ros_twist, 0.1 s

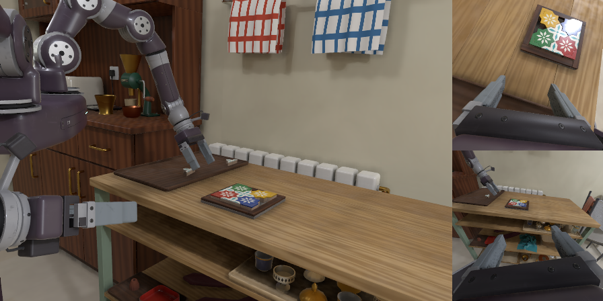R 247 -330 910, 70 67 -26, 71 -64 28, 94. L 476 272 826, 44 -35 -83, -62 -78 -1, 88. Base. Camera 324 -826 1120, 20 95 -22, 98 -20 4

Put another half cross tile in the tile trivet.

right_twist: {linear: {x: -0.003, y: 0.001, z: 0.001}, angular: {x: 0.00, y: 0.00, z: 0.00}}
right_gripper: {position: 0.094}
left_twist: {linear: {x: -0.063, y: 0.216, z: -0.012}, angular: {x: -0.02, y: -0.02, z: 0.15}}
left_gripper: {position: 0.088}
cmd_vel: {linear: {x: 0.000, y: 0.000}, angular: {z: 0.00}}
